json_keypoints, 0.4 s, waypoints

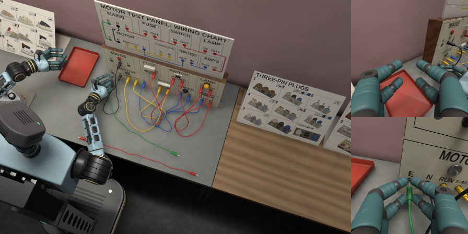R 581 -24 62, 96 -6 -29, 1 -98 21, 3, tips 18 -10 131, 19 9 131, -19 11 132, -19 -12 132. L 553 180 210, 78 -55 -30, -57 -82 0, 23, tips 19 19 131, 19 -19 131, -19 -20 131, -19 20 131. Base. Camera -168 -596 1682, 38 10 -92, 32 -95 2
{"right": {"points": [466.0, -16.7, 96.5, 580.6, -12.2, 59.4, 580.7, -34.8, 64.3], "thumb": [18.5, -9.9, 130.8], "index": [18.6, 9.4, 130.9], "middle": [-18.6, 11.5, 131.7], "ring": [-18.6, -11.6, 131.7]}, "left": {"points": [458.9, 245.1, 245.2, 540.8, 162.2, 209.5, 565.2, 197.1, 209.7], "thumb": [18.6, 19.4, 131.2], "index": [18.6, -19.3, 131.1], "middle": [-18.6, -19.6, 131.0], "ring": [-18.6, 19.6, 131.3]}, "base": [0.0, 0.0, 0.000]}

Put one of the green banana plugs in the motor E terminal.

{"right": {"points": [475.0, -16.3, 100.0, 589.8, -11.8, 63.4, 589.9, -34.0, 68.1], "thumb": [18.5, -9.0, 130.5], "index": [18.6, 8.7, 130.6], "middle": [-18.6, -9.5, 121.7], "ring": [-18.6, 9.5, 121.6]}, "left": {"points": [458.7, 244.9, 245.2, 540.5, 161.9, 209.5, 564.9, 196.9, 209.8], "thumb": [18.6, 19.4, 131.8], "index": [18.6, -19.1, 131.2], "middle": [-18.6, -19.5, 131.5], "ring": [-18.6, 19.2, 131.4]}, "base": [-0.1, 0.1, 0.000]}
